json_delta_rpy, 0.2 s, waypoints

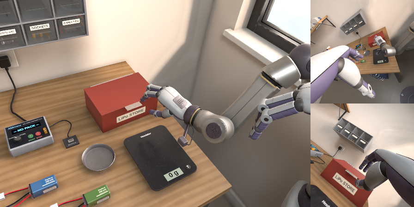R 662 -120 127, 71 -21 -67, 65 -17 74, 36, tips 17 25 137, 25 77 138, 6 78 138, -11 31 88. L 303 108 408, 0 0 -100, -99 14 0, 106, tips 17 12 136, 28 -115 137, 6 -116 138, -18 -116 134. Camera 433 466 723, 25 -69 -68, -91 -41 9

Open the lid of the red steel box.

{"right": {"position": {"x": 25.5, "y": 7.3, "z": -19.0}, "rotation": {"roll": -0.6, "pitch": -4.5, "yaw": 0.0}, "grip": 0.33, "thumb": {"thumb_x": 0.0, "thumb_y": 0.9, "thumb_z": -0.5}, "index": {"index_x": 0.1, "index_y": 0.0, "index_z": 0.4}, "middle": {"middle_x": 0.0, "middle_y": -0.6, "middle_z": -0.4}, "ring": {"ring_x": 0.0, "ring_y": 0.0, "ring_z": -0.2}}, "left": {"position": {"x": -0.3, "y": -0.1, "z": 0.0}, "rotation": {"roll": -0.1, "pitch": 0.1, "yaw": 0.0}}}
